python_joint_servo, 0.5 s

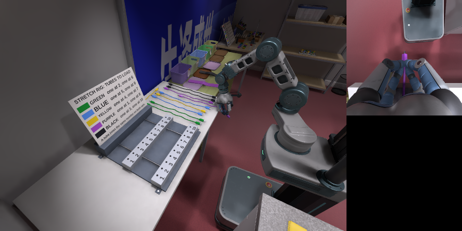R joints 72 -60 38 107 5 53 -56, 403 -239 794, -31 2 -95, 72 65 -23, 4, tips 0 -9 159, 11 0 159, 0 14 160, -13 0 160. Torso joints 560. Base. Camera 384 711 1515, 31 -69 -66, -91 -42 1
arm.servo_j([1.257, -1.047, 0.660, 1.870, 0.079, 0.925, -0.974])
arm.gripper.move(0.004)
arm.move_thumb(0.000, -0.009, 0.159)
arm.move_index(0.011, 0.000, 0.159)
arm.move_middle(0.000, 0.014, 0.160)
arm.move_ring(-0.013, 0.000, 0.160)
torso.move(0.560)
base.move(0.000, 0.000, 0.000)

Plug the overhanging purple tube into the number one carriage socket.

arm.servo_j([1.285, -1.074, 0.478, 1.937, 0.079, 1.012, -1.004])
arm.gripper.move(0.000)
arm.move_thumb(0.000, -0.001, 0.154)
arm.move_index(-0.001, 0.000, 0.153)
arm.move_middle(0.000, 0.000, 0.153)
arm.move_ring(0.000, 0.000, 0.153)
